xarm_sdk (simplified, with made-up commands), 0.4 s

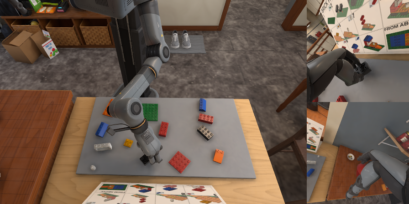R 526 42 476, 0 0 -100, 100 0 0, 96, tips 17 -13 122, 29 106 123, 6 107 125, -18 107 121. L 571 501 56, 0 1 -100, -37 -93 -1, 25, tips 17 -27 123, 26 -69 124, 6 -69 124, -13 -42 57. Base. Camera 768 633 743, -51 -27 -81, -45 89 -2
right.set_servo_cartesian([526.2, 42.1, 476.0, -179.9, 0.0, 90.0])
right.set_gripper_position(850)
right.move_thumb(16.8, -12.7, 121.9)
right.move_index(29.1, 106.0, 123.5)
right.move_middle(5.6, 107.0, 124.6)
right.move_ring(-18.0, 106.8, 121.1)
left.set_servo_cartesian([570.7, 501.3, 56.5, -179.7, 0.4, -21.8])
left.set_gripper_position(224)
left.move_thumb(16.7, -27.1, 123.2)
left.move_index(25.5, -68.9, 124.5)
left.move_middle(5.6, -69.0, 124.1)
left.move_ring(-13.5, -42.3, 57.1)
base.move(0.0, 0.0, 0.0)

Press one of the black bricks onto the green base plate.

right.set_servo_cartesian([525.7, 42.6, 476.2, -179.9, 0.0, 90.0])
left.set_servo_cartesian([556.6, 486.0, 61.4, -179.7, 0.4, -33.5])
left.set_gripper_position(93)
left.move_thumb(20.8, -59.3, 110.3)
left.move_index(23.6, -50.3, 118.6)
left.move_middle(5.6, -52.3, 117.5)
left.move_ring(-13.3, -41.5, 57.7)
